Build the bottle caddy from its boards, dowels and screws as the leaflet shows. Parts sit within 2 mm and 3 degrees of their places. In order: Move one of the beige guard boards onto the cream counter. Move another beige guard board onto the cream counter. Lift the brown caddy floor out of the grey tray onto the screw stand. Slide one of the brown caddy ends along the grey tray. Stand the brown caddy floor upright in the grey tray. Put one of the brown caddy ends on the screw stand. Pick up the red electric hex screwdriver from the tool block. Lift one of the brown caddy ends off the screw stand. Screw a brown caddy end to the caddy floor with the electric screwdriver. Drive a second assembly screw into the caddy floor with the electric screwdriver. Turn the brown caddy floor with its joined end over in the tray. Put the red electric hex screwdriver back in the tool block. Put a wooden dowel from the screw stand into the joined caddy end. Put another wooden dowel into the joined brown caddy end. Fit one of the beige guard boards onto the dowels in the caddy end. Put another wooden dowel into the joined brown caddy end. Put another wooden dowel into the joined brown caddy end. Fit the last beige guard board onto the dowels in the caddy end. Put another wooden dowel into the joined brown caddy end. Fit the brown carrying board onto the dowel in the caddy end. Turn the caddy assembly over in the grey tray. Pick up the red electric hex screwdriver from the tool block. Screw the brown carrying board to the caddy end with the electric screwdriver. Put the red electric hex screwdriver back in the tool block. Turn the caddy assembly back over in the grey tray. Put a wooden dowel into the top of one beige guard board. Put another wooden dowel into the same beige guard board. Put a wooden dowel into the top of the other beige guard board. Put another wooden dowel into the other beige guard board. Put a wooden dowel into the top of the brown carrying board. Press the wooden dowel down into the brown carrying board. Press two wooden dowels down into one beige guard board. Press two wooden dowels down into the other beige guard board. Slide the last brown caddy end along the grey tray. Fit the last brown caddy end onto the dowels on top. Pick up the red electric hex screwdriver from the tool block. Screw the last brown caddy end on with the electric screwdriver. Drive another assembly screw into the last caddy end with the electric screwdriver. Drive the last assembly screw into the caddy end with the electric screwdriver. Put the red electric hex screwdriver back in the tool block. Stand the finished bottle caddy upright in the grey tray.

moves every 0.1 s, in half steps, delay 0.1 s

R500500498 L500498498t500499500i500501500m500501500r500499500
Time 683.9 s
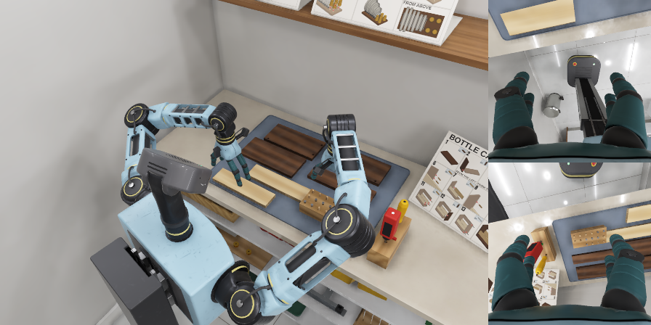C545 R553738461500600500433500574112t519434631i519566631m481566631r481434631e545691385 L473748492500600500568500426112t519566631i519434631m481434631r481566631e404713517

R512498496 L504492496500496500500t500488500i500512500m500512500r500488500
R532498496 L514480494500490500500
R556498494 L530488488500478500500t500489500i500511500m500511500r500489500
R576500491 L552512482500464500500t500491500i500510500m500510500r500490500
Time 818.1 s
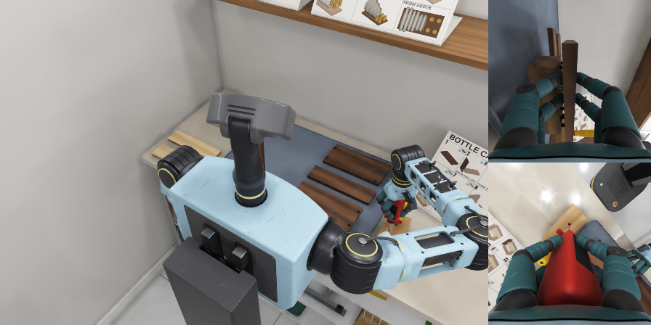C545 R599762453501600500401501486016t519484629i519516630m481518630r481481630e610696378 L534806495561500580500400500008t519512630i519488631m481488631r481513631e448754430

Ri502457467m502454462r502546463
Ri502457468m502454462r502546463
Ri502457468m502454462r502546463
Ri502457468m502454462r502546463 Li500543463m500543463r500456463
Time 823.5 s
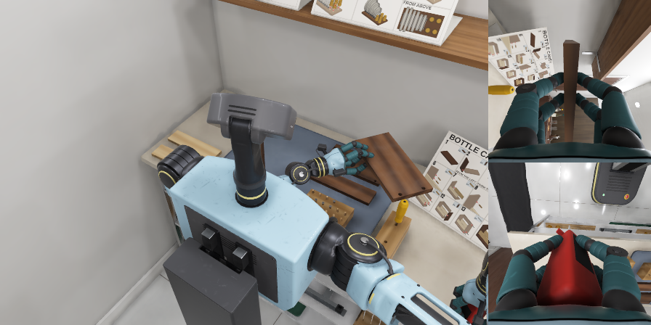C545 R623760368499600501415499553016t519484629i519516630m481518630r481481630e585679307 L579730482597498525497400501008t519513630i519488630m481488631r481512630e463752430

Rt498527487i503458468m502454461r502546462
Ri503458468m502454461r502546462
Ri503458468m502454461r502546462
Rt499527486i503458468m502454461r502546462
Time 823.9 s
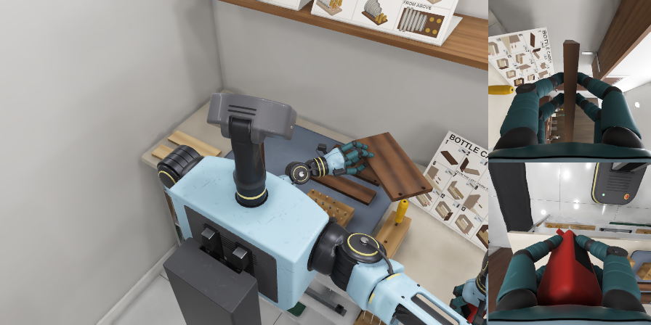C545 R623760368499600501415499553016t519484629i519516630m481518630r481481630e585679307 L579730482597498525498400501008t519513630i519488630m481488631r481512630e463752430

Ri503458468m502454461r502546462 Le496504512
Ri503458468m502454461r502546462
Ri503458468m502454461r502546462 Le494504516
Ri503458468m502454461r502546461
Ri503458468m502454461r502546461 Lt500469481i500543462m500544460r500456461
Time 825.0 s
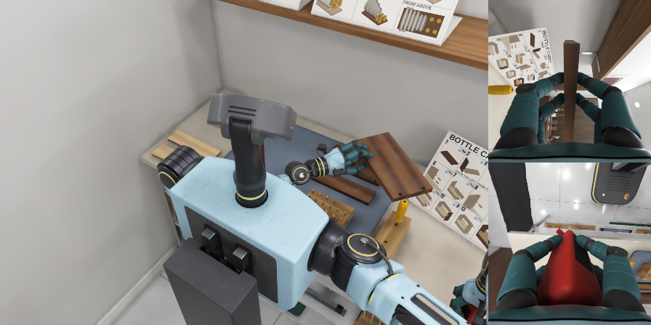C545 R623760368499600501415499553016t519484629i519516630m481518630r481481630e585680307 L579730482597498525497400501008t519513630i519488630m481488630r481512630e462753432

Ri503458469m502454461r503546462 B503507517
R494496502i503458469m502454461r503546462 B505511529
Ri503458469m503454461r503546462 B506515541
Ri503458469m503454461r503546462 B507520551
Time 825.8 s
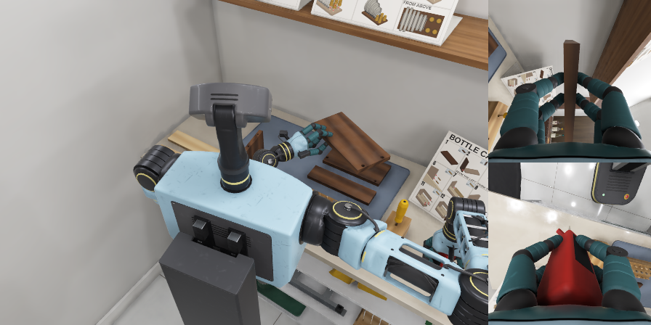C545 R615760409499600500406499534016t519484629i519516630m481518630r481481630e591680341 L548730511589498546497400500008t519513630i519488630m481488630r481512630e443753436

Ri503458469m503454461r503546462 B511531579
Ri503458469m503454461r503546462 B511531579
Ri503458469m503454461r503546462 B510530577
Ri503458469m503454461r503546462 B509529574
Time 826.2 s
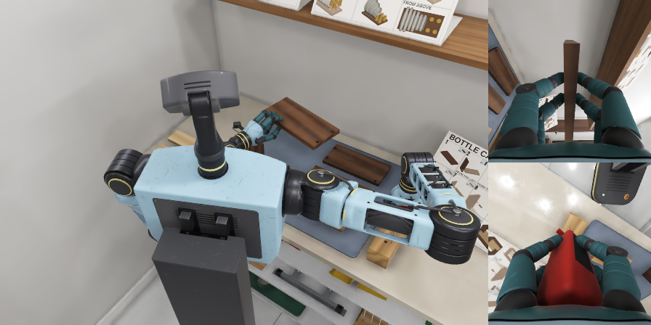C545 R598760449499600500401499511016t519484629i519516630m481518630r481481630e590680377 L508730533576498565497400499008t519513630i519488630m481488630r481512630e424753436

Ri503458469m503454461r503546461 B509527569
Ri503458469m503454461r503546461 B509524562
Ri503458469m503454461r503546461 B508521553
Ri503458469m503454461r503546461 B506517543
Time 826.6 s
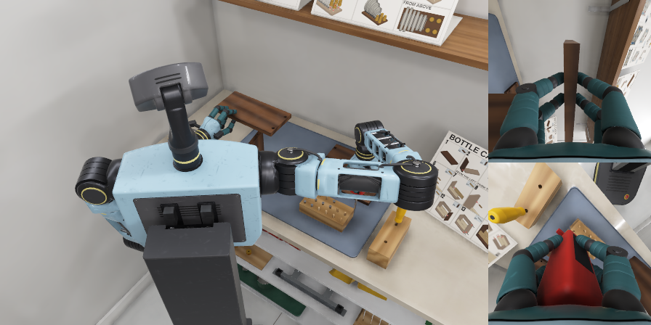C545 R574760481499600500400499490016t519484629i519516630m481518630r481481630e582680408 L469730543561498579498400499008t519513630i519488630m481488630r481512630e408753431

Ri503458469m503454461r503546462 B505512532
Ri503458469m503454461r503546462 B503508521
Rt498527486i503458469m503454461r503546461 B501504510
Ri503458469m503454461r503546461
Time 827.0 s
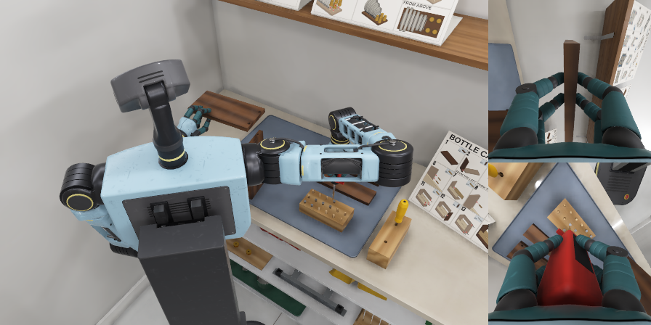C545 R560760494499600499402499480016t519484629i519516630m481518630r481481630e575680423 L450730546552498585498400499008t519513630i519488630m481488630r481512630e400753428

Ri503458469m503454461r503546462
Ri503458469m503454461r503546462 Lt500470482i500543463r500456460
Ri503458469m503454461r503546462
Ri503458469m503454461r503546462
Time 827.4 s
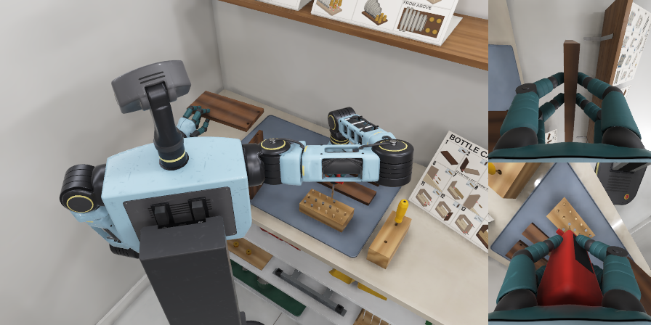C545 R560760494499600499402498480016t518484629i519516630m481518630r481481630e575680424 L450730546552498585498400499008t519513630i519488630m481488630r481512630e400753428

Ri503458469m503454461r503546462
Ri503458469m503454461r503546461
Ri503458469m503454461r503546461
Ri503458469m503454461r503546461
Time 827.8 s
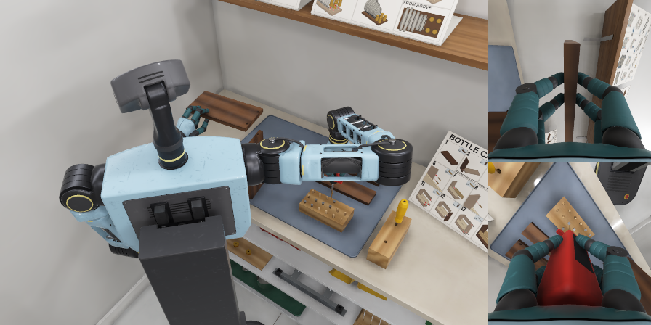C545 R560760495499600499402499480016t518484629i519516630m481518630r481481630e575680424 L449730546552498585498400499008t519513630i519488630m481488630r481512630e399753428

Ri503458469m503454461r503546461
Ri503458469m503454461r503546461
Ri503458469m503454461r503546461
R496504498i503458469m503454461r503546461 L496506496
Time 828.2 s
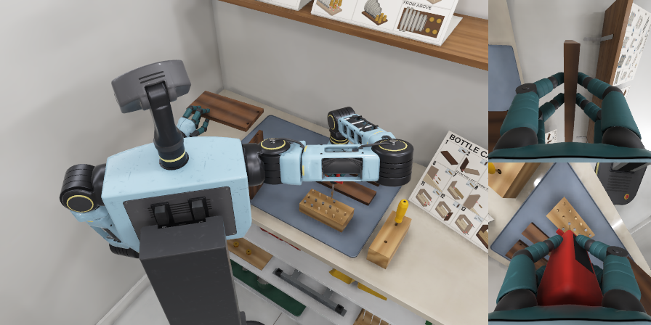C545 R560760495499600499402499480016t518484629i519516630m481518630r481481630e575680424 L449730546552498585498400499008t519513630i519488630m481488630r481512630e399753428

R494520502500498500500i503458469m503454461r503546461 L494526496
R492534506i503458469m503454461r503546461 L492548498500498498500
R492542506i503458469m503454461r503546461 L490564500
R494538504i503458469m503454461r503546461 L490570500500498500500
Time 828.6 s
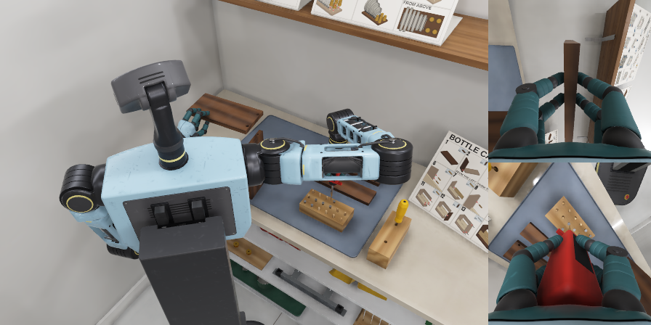C545 R559763495499600499402498479016t518484629i519516630m481518630r481481630e576680426 L449734546552498586498400499008t519513630i519488630m481488630r481512630e397753428

R496530500i503458469m503454461r503546461 L490566498
R498520496i503458469m503454461r503546461 L492554496
Ri503458469m503454461r503546461 L494540496
Ri503458469m503454461r503546461 L496526496
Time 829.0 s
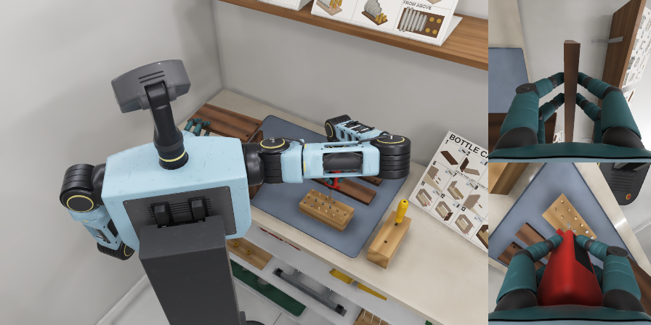C545 R559769496499600499402498479016t518484629i519516630m481518630r481481630e576681429 L448746546551498586498400499008t519513630i519488630m481488630r481512630e390753428

Ri503458469m503454461r503546461
Ri503458469m503454461r503546461
Ri503458469m503454460r503546461
Ri503458469m503454460r503546461
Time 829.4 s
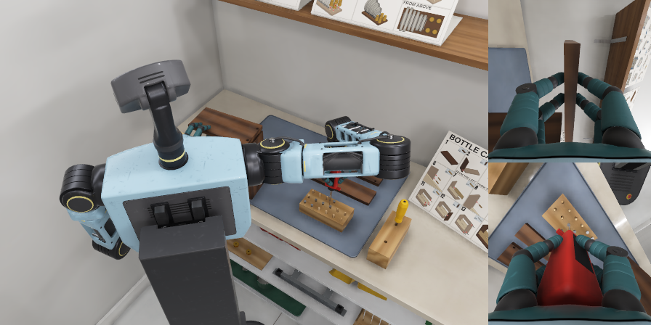C545 R559770496499600499402498479016t518484629i519516630m481518630r481481630e576681429 L448750546551498586499400499008t519513630i519488630m481488630r481512630e387753429

Ri503458469m503454460r503546461 L498496496500500498500
Ri503458469m503454461r503546461 L498498496
R498500496500500498500i503458469m503454461r503546461 L498500496
R498502496500500496500i503458469m503454460r503546461 L498504496502498496500
R496504496i503458469m503454460r503546461 L498508496
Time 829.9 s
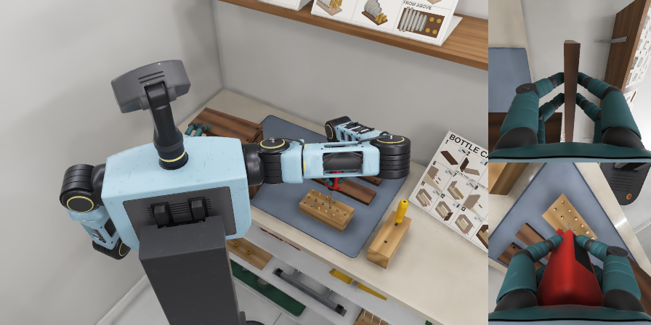C545 R559770496499600499402499479016t518483629i519516630m481518630r481481630e576681429 L448750546551498586498400499008t519513630i519488630m481488630r481512630e387753429

R496504498500500496500i503458470m503454461r503546461 L498508496502498494500
R498506498i503458470m503454461r503546461 L496508496
R498506496i503458470m503454461r503546461 L496508496
R498506496i503458470m503454461r503546461 L498508496
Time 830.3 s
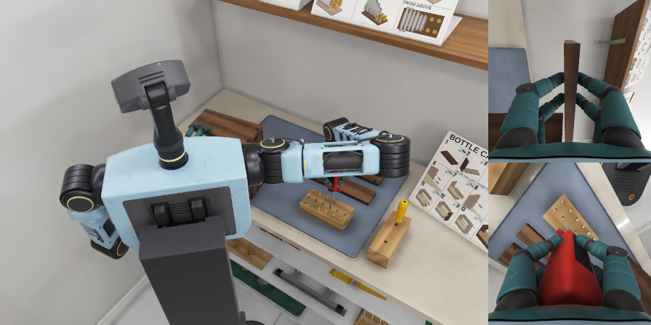C545 R559772496501600499402501479016t518483629i519516630m481518630r481481630e576681431 L448751546550497587497400498008t519513630i519488630m481488630r481512630e385753430

R498504496i503458470m503454461r503546461 L498508496
R498508496i503458469m503454460r503546461 L498506496502500500500
R500510498i503458469m503454460r503546461 L498504498502500504500
R500510498i503458470m503454461r503546461 L500502498504500506500
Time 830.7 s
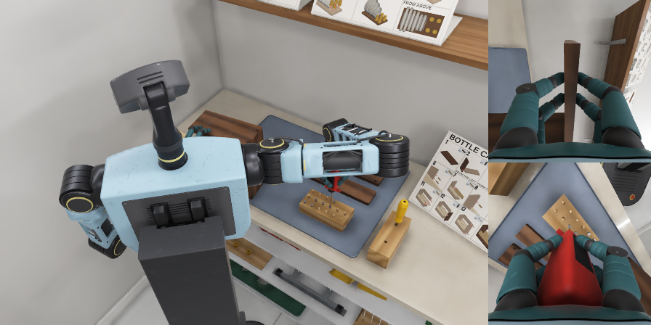C545 R559772496501600499402501479016t518484629i519516630m481518630r481481630e576681431 L447753546550496587496400498008t519513630i519488630m481488630r481512630e384753431

Ri503458469m503454461r503546461 L500502498504500506500
Ri503458469m503454461r503546461 L500502498504500506500
Ri503458469m503454461r503546461 L500502498504500506500r500455458
R498496498i503458470m503454461r503546461
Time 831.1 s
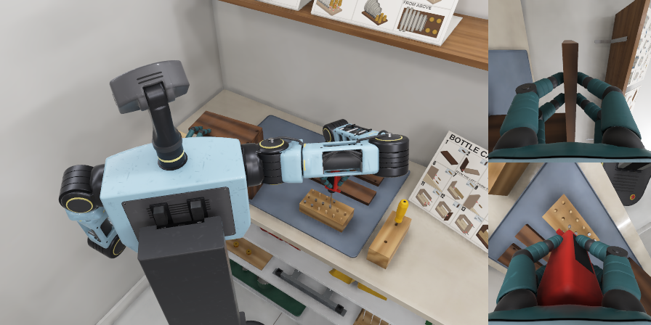C545 R559773496501600499402501479016t518483629i519516630m481518630r481481630e576682431 L447754546550496587500400496008t519513630i519488630m481489630r481513631e383753431

R498486498i503458470m503454461r503546461 L500500498504500504500i500544462r500454458
R498470498i503458469m503454461r503546461
R498452498i503458469m503454461r503546461 Lt499470482i500544461m500543460r500453457
R496440496i503458470m503454461r503546461
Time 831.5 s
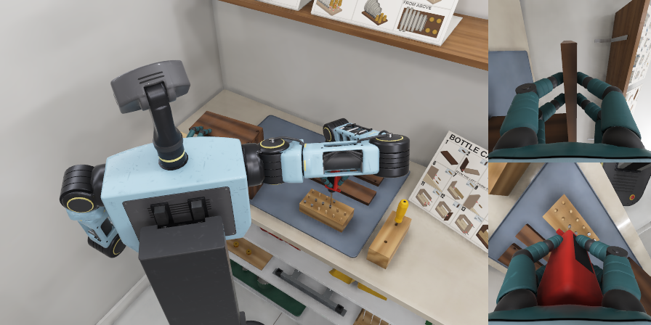C545 R559772496501600499402501479016t518483629i519516630m481518630r481481630e576681431 L448754546550496586501400495008t519513630i519488630m481490629r481514631e383753431

R496436496i503458470m503454461r503546461
R498440496i503458470m503454461r503546461e498500478
R498448498i503458469m503454461r503546461
R498464498i503458470m503454461r503546461
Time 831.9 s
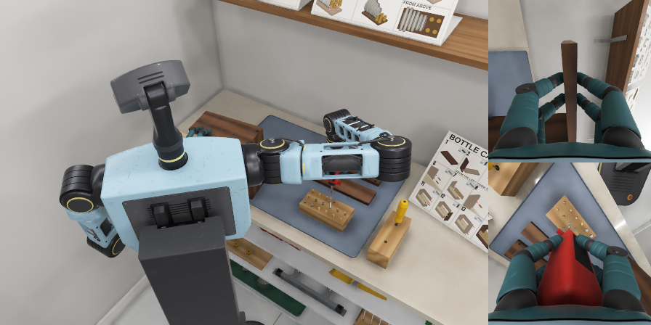C545 R559762496501600499402501479016t518483629i519516630m481518630r481481630e576680426 L447754546550496587501400495008t519513630i519488630m481489629r481514631e383752431

R498482498i503458470m503454461r503546461
Ri503458470m503454461r503546461
Ri503458470m503454461r503546461
Ri503458470m503454461r503546461
